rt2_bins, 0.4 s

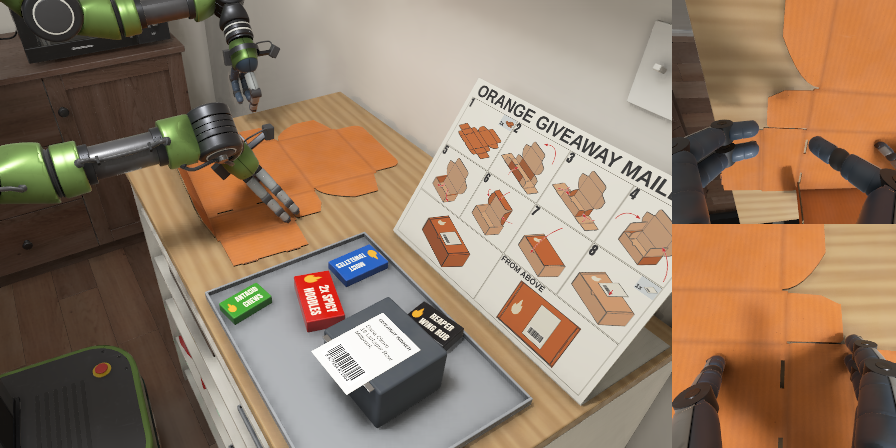R 589 -128 19, 52 2 -86, 10 -99 4, 126, tips 0 -75 146, 12 74 147, -12 74 146. L 639 145 72, 0 -9 -100, -1 -100 9, 47, tips 0 33 129, 12 -32 130, -12 -31 131. Base. Camera 331 -964 624, 34 71 -62, 90 -43 1

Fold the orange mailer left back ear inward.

0 128 128 129 128 128 128 17 128 129 128 128 128 128 128 127 128 128 128 98 129 129 129 159 128 128 128 128 128 128 128 128 128 128 128 128
